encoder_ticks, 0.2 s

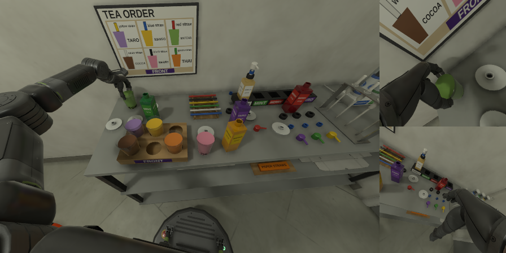R joints 22 107 15 107 104 -81 21, 383 -430 366, 0 0 -100, 100 0 0, 96, tips 15 -12 123, 21 106 124, 4 106 125, -13 107 122, -28 104 102. L joints 94 52 -94 53 84 -49 14, 659 489 100, 0 0 -100, -99 -17 0, 70, tips 15 -5 124, 24 -90 125, 6 -90 125, -10 -41 63, -21 -40 57. Torso joints 246. Base. Head 10 45. Camera 112 14 531, 63 12 -76, 17 -98 -1
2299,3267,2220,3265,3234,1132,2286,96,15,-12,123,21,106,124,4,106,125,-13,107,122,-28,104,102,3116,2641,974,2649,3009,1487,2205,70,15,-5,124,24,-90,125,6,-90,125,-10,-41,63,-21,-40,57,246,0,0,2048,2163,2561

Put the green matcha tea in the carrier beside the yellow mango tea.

2301,3266,2220,3265,3234,1131,2286,96,15,-12,123,21,106,124,4,106,125,-13,107,122,-28,104,102,3129,2644,978,2654,3006,1470,2206,55,15,-21,124,24,-81,126,6,-82,125,-10,-41,61,-20,-40,55,246,0,0,2048,2162,2561
